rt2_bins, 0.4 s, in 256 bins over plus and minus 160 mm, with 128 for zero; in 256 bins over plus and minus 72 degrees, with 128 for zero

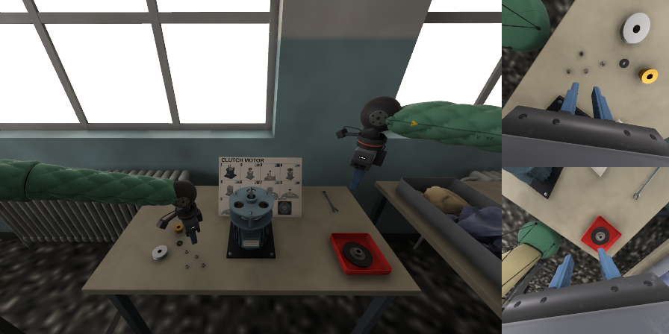R 634 -328 372, 0 0 -100, 77 -64 0, 46. L 630 218 119, 0 0 -100, 87 50 0, 26. Base. Head 0 30. Camera 152 0 709, 86 0 -51, 0 -100 0

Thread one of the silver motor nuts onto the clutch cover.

0 128 128 128 128 128 128 148 128 130 73 128 128 130 195 128 128 128 128 128
